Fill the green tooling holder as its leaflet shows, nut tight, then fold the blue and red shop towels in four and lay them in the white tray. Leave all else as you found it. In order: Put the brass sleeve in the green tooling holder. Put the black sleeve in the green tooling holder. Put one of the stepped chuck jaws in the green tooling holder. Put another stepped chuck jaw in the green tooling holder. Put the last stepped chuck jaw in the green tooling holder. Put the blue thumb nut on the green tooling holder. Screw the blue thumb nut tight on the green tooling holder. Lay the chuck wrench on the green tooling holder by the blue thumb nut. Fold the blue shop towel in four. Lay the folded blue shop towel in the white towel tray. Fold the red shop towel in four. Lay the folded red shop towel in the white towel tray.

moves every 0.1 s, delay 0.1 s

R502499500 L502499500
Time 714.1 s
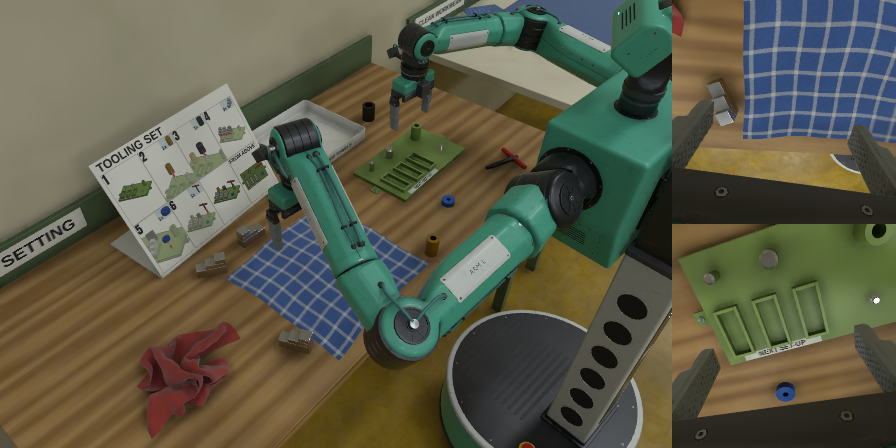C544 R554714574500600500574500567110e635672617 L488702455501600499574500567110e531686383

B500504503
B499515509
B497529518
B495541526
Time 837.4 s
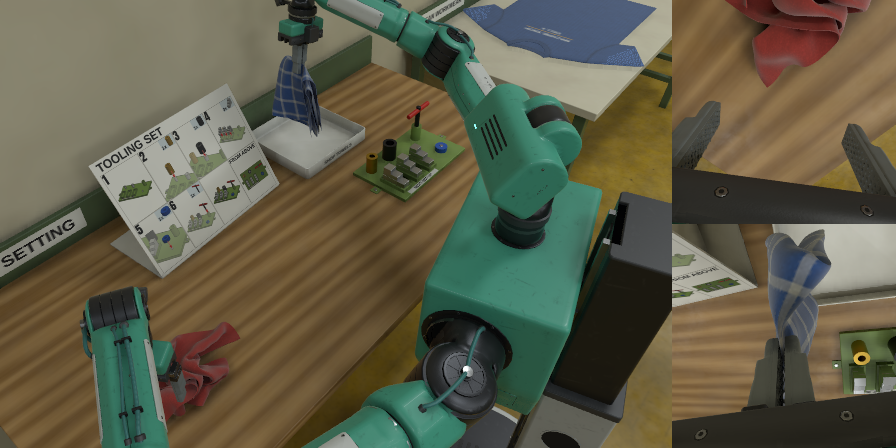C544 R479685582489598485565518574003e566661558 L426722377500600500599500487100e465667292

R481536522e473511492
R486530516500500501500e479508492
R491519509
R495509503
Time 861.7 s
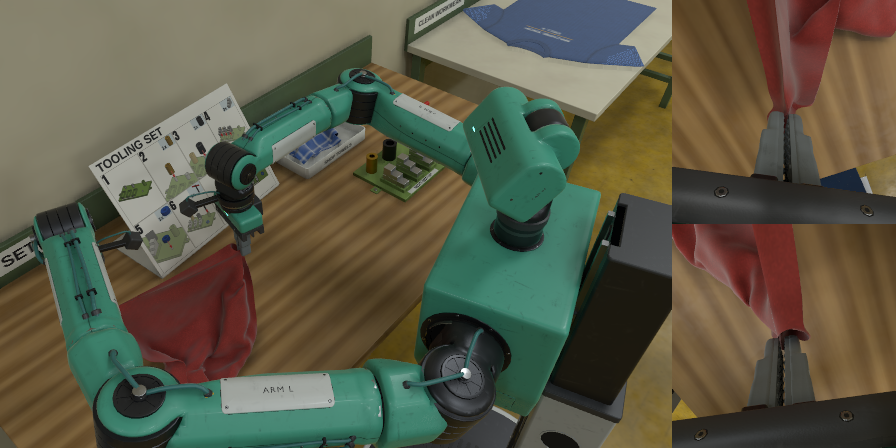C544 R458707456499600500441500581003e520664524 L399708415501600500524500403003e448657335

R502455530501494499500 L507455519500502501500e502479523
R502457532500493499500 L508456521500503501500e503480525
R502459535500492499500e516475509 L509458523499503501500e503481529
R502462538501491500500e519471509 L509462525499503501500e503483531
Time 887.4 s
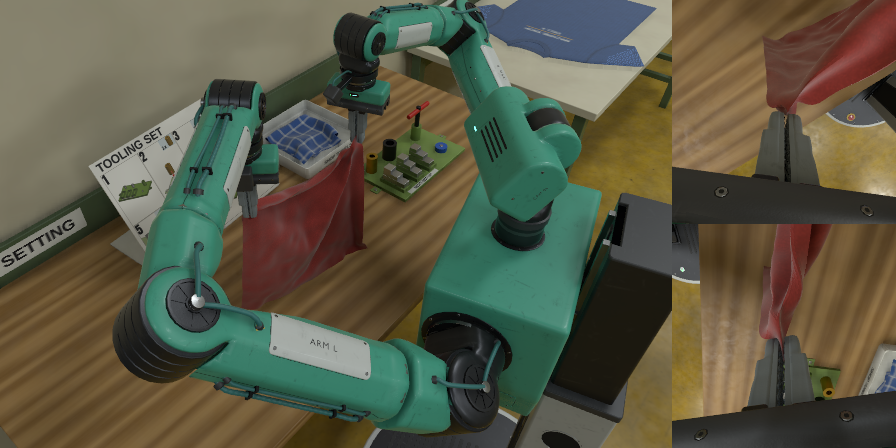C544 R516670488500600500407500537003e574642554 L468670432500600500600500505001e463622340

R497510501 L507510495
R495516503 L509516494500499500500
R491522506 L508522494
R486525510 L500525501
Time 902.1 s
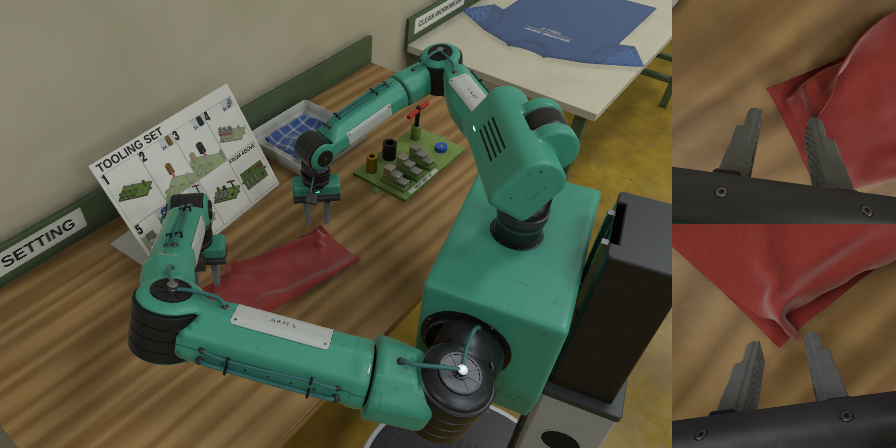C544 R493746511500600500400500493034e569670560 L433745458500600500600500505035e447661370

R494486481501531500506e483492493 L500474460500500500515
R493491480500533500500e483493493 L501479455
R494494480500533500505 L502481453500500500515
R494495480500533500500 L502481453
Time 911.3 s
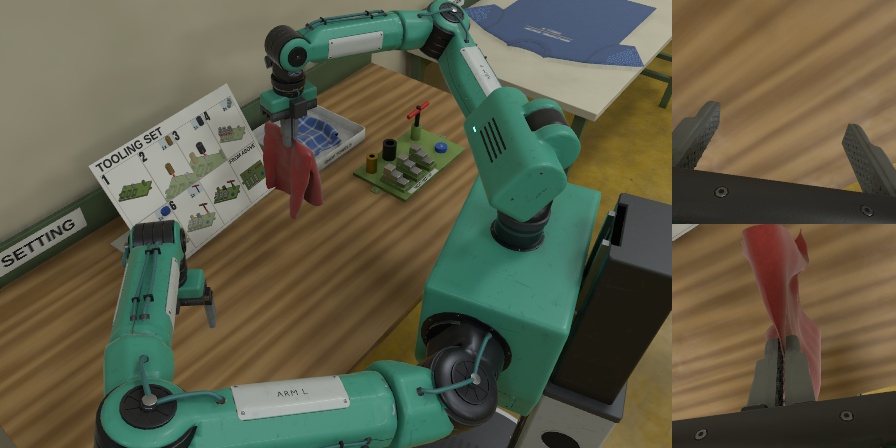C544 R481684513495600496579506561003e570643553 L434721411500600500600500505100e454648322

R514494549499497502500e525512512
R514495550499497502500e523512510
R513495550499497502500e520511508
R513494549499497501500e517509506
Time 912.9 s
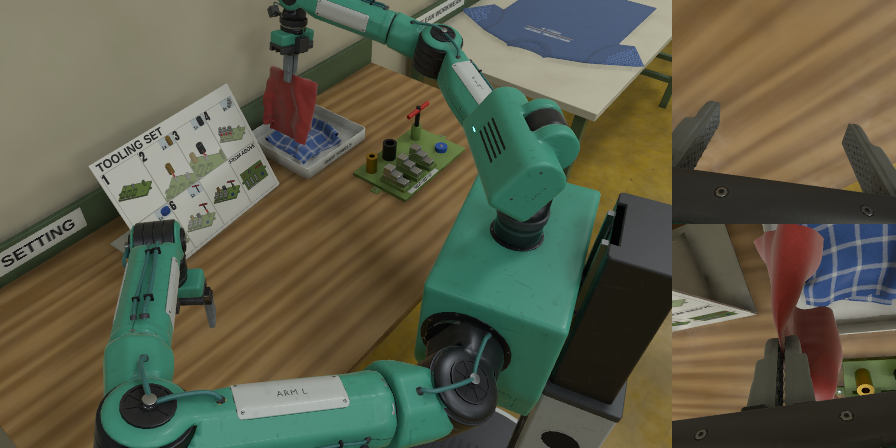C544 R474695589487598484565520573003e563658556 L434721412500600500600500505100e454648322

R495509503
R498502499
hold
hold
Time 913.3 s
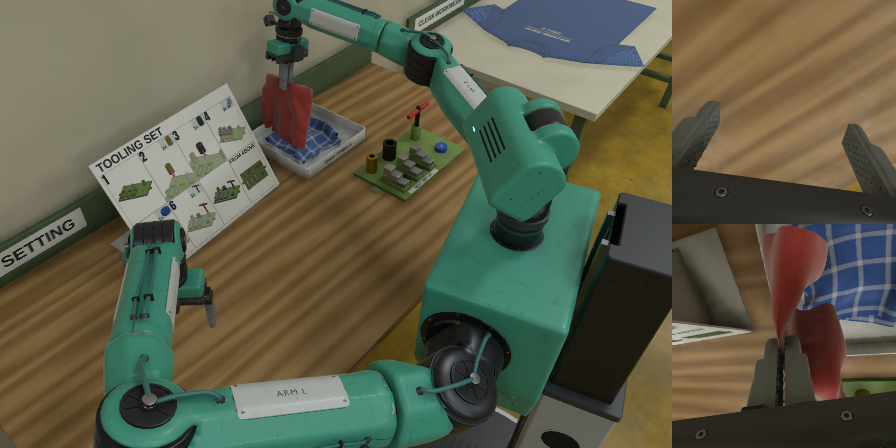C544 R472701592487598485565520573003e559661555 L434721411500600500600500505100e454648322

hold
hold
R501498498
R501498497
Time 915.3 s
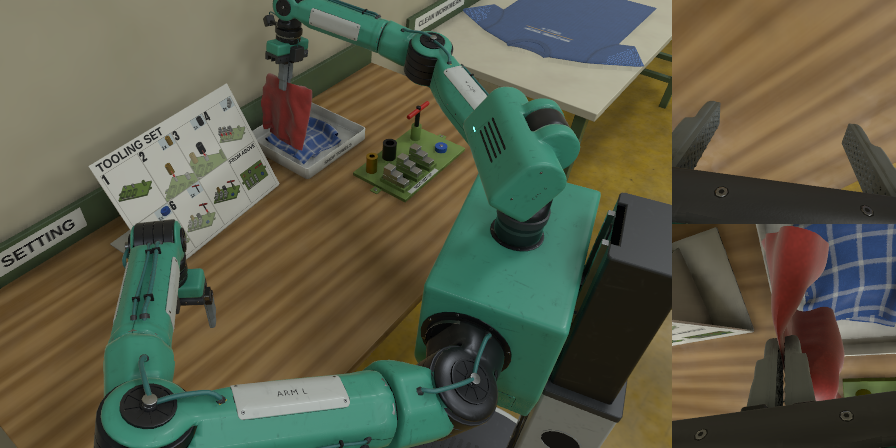C544 R471701592486598485565520573003e560661555 L434721412500600500600500505100e454648322

hold
hold
hold
hold
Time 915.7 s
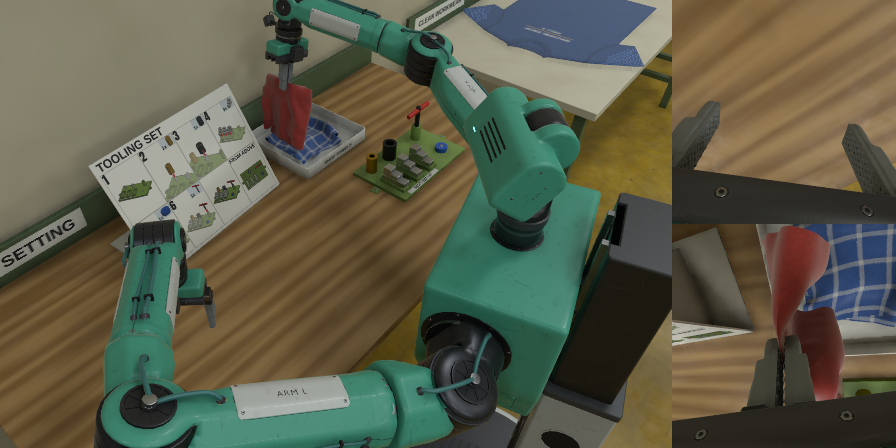C544 R471701592486598485565520573003e560661555 L434721412500600500600500505100e454648322

hold
hold
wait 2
R499504497499500501500
R498512495498500502500
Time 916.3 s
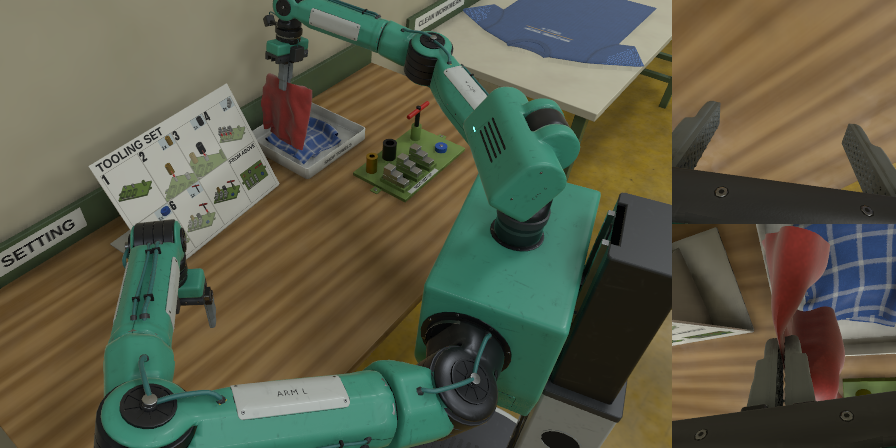C544 R471701592486598485565520573003e560661555 L434721412500600500600500505100e454648322

R499522496498500502500e499511503
R501528499498500502500e501512503
R507530505498499502500e503514504
R514529513
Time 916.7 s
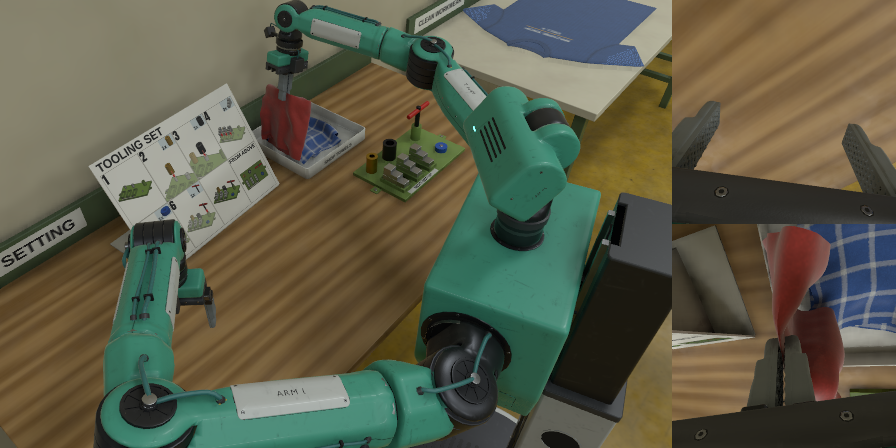C544 R471712591484597482564524573003e562666557 L434721412500600500600500505100e454648322

R518527518499500501500
R520526520
R520525520
R520525520
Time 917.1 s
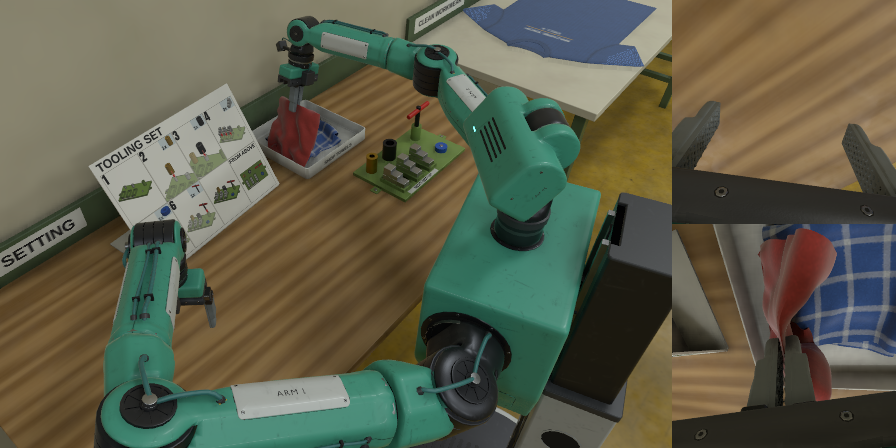C544 R478724600483597480564526572003e566673559 L434721412500600500600500505100e454648322

R520526521
R520526521
R520525520
R519523519
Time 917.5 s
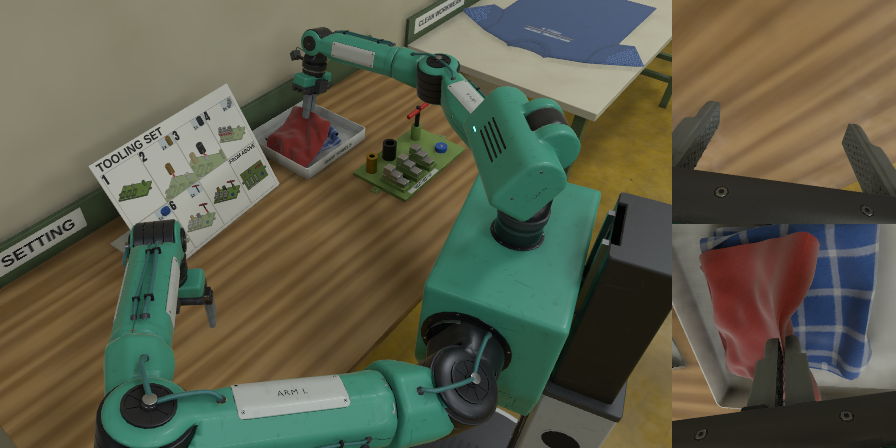C544 R487736610483597480564526572003e568679560 L434721412500600500600500505100e454648322

R515517514
R510511509
R505505504
hold
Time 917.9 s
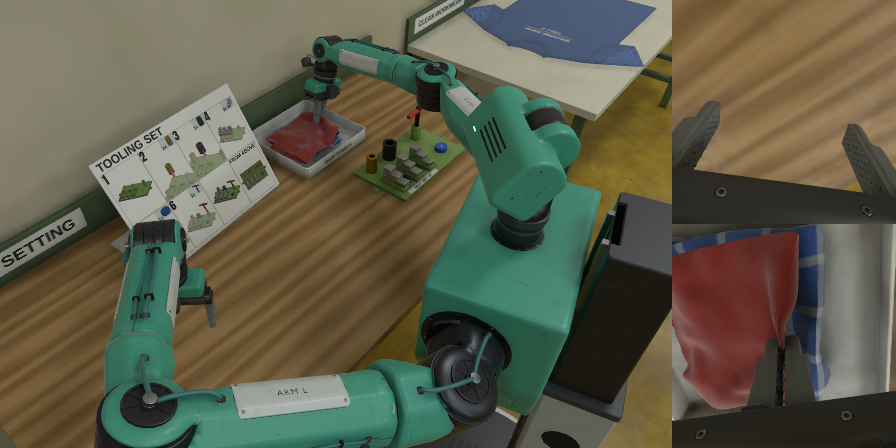C544 R492744616483597480564526572003e567682560 L434721412500600500600500505100e454648322

hold
R501498498
hold
hold
R500498497500500500519
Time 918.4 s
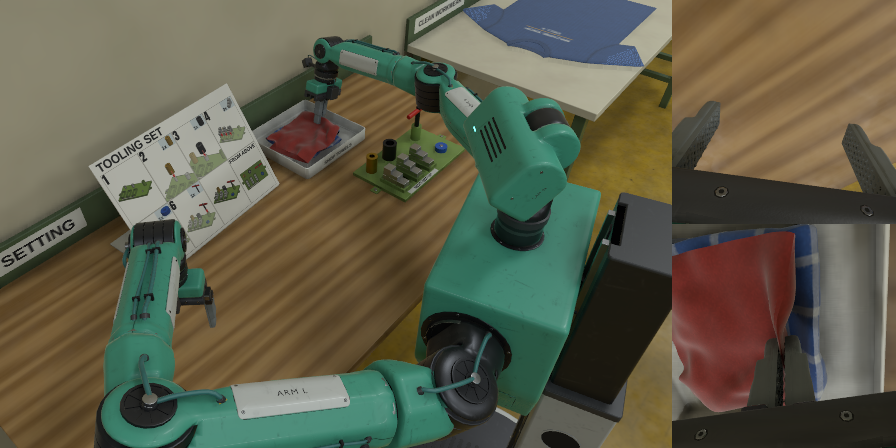C544 R493744616483597481564526572003e567683560 L434721412500600500600500505100e454648322

R499498496
Re495497498
R500497497
R500488498
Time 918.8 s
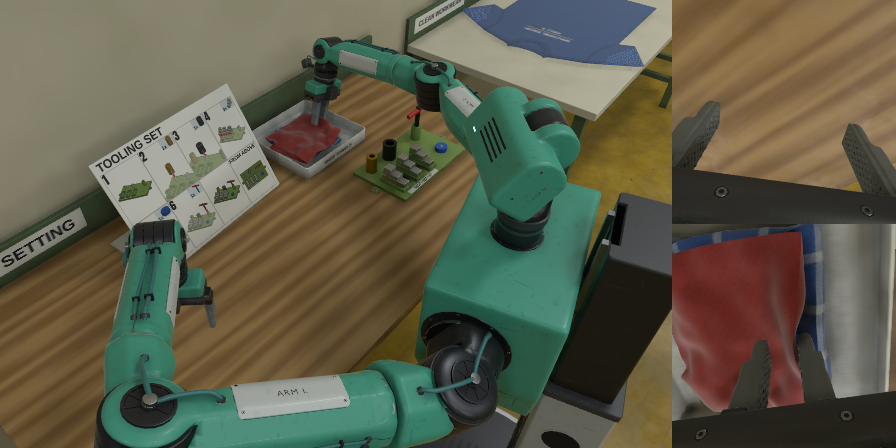C544 R492744615483597480564526572022e567681560 L434721412500600500600500505100e454648322

R502479498500500500504
R505466495501500499500
R508457489502500498523
R513459478504500497500
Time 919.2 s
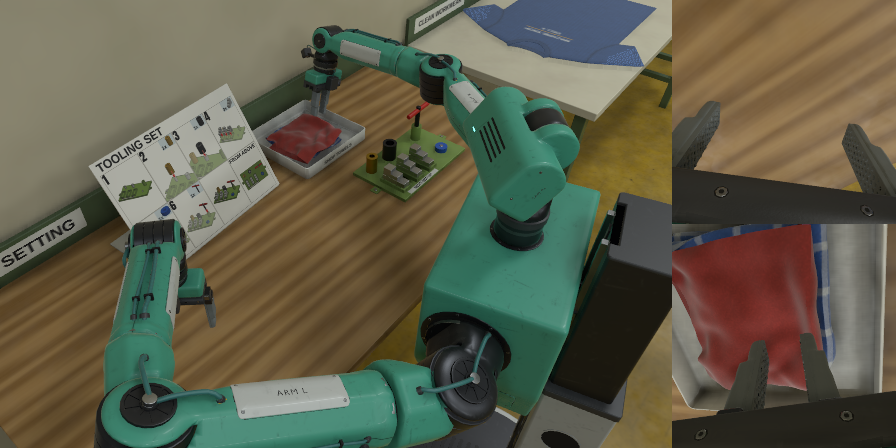C544 R494731613484597482564524573047e573675561 L434721412500600500600500505100e454648322

R518467467506500495528e541480506
R521475460507500494500e539484505
R521480456507500494530e534490503
R521482455506500494500e529492501
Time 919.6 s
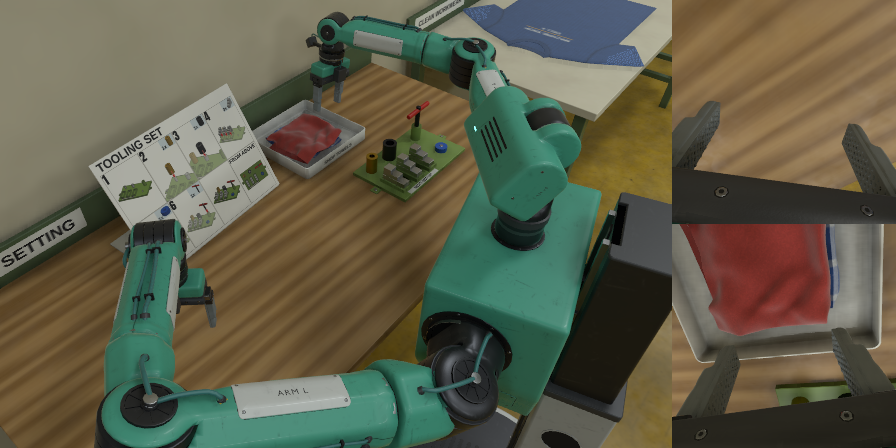C544 R502719597492599492566511574097e591668564 L434721411500600500600500505100e454648322

R521483457506500494513e522493500
R517486466505500495500
R512491477503500496500
R506496488
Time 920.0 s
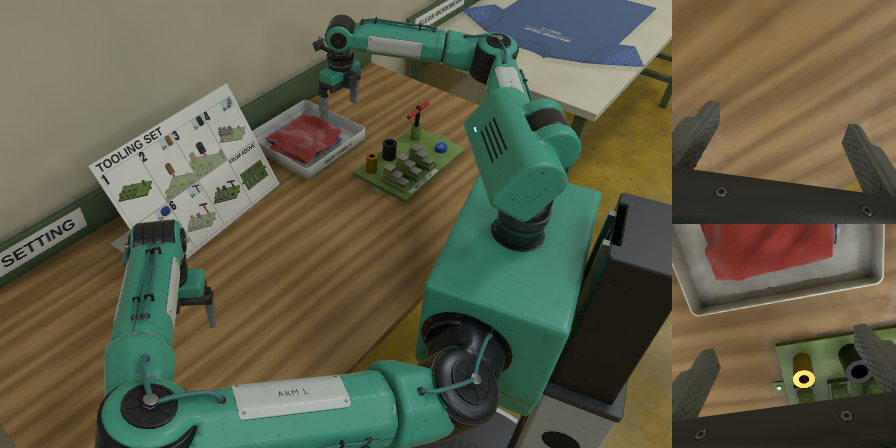C544 R509713583499600500566500575110e600666564 L434721411500600500600500505100e454648322

hold
hold
hold
hold
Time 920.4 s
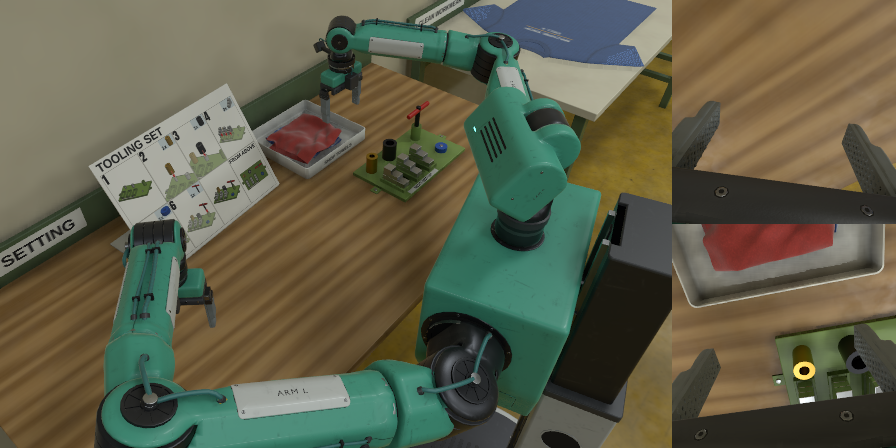C544 R509713582500600500566500575110e600666564 L434721412500600500600500505100e454648322

hold
hold
hold
hold
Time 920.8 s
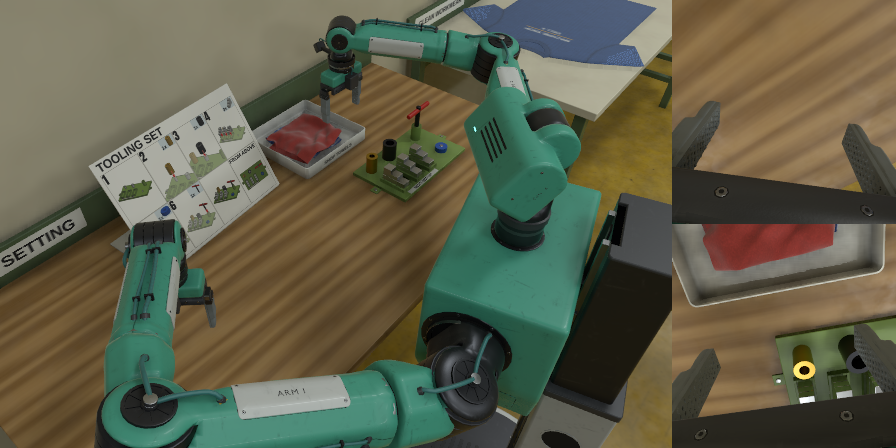C544 R509713582500600500566500575110e600666564 L434721412500600500600500505100e454648322

hold
hold
hold
hold
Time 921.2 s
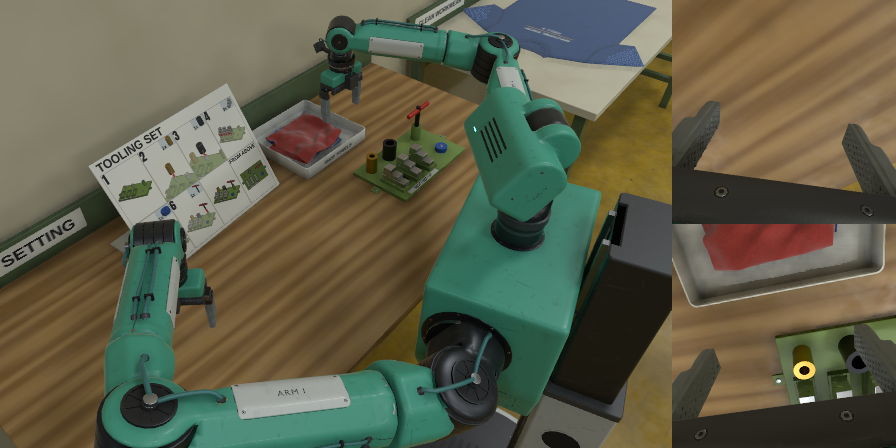C544 R509713582500600500566500575110e600666564 L434721412500600500600500505100e454648322

done
